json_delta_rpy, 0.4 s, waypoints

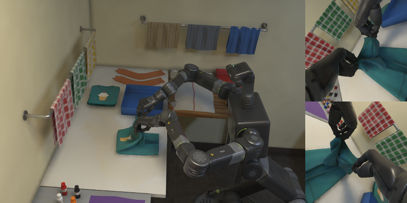R 598 -79 146, 35 0 -94, 80 53 29, 0, tips 13 46 122, 21 46 124, 6 54 126, -13 47 122, -28 49 109. L 597 62 146, 35 1 -94, -79 53 -29, 0, tips 16 -51 119, 24 -59 126, 4 -55 125, -12 -50 122, -28 -52 110. Base. Camera 507 1427 1246, 2 -83 -55, -100 -5 4

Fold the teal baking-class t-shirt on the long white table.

{"right": {"position": {"x": -37.3, "y": 1.4, "z": -37.2}, "rotation": {"roll": 0.0, "pitch": -7.1, "yaw": 0.3}, "thumb": {"thumb_x": 8.1, "thumb_y": 34.0, "thumb_z": -21.1}, "index": {"index_x": -2.6, "index_y": -17.3, "index_z": -9.8}, "middle": {"middle_x": -1.0, "middle_y": -15.1, "middle_z": -7.7}, "ring": {"ring_x": 0.0, "ring_y": -0.1, "ring_z": 0.0}, "little": {"little_x": 0.1, "little_y": 0.0, "little_z": 0.0}}, "left": {"position": {"x": -34.9, "y": 2.2, "z": -36.8}, "rotation": {"roll": -0.2, "pitch": -7.5, "yaw": 0.5}, "thumb": {"thumb_x": 4.5, "thumb_y": -23.7, "thumb_z": -15.0}, "index": {"index_x": -4.4, "index_y": 23.3, "index_z": -10.5}, "middle": {"middle_x": 0.7, "middle_y": 10.8, "middle_z": -5.3}, "ring": {"ring_x": 0.0, "ring_y": 0.1, "ring_z": 0.0}, "little": {"little_x": 0.1, "little_y": 0.0, "little_z": 0.0}}, "base": {"forward": 0.2, "left": 0.0, "turn_left": 0.0}}
